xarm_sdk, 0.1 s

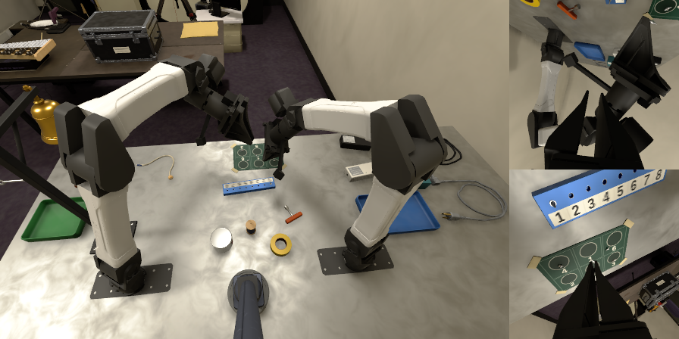R 385 -86 869, 35 37 -86, -8 92 37, 4. L 350 -32 1000, -32 -83 -46, 94 -33 -6, 16. Camera -86 -7 1437, 60 -6 -80, -9 -100 0
right.set_servo_cartesian([385.5, -86.2, 868.6, 156.5, 20.7, 175.9])
right.set_gripper_position(40)
left.set_servo_cartesian([349.8, -32.2, 1000.0, -172.4, 62.2, 77.2])
left.set_gripper_position(181)

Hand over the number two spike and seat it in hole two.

right.set_servo_cartesian([370.4, -84.9, 877.2, 153.1, 27.6, 185.4])
right.set_gripper_position(32)
left.set_servo_cartesian([353.4, -39.9, 997.7, -171.0, 63.0, 77.4])
